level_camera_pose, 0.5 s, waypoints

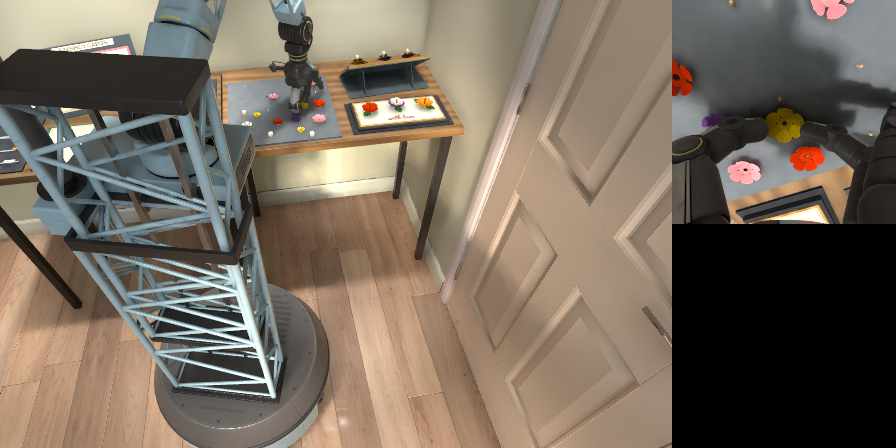R -117 872 1306, 1 100 3, 28 -3 96, 33, tips 0 -29 158, 30 120 161, 0 28 160, -30 122 159. Camera 1691, 0 75 66, 100 0 0
R471718577501600503528497596033t500500500i500500500m500500500r500500500

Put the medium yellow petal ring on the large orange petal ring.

R471713576501600503528497596032i500501499m500499500r500497503
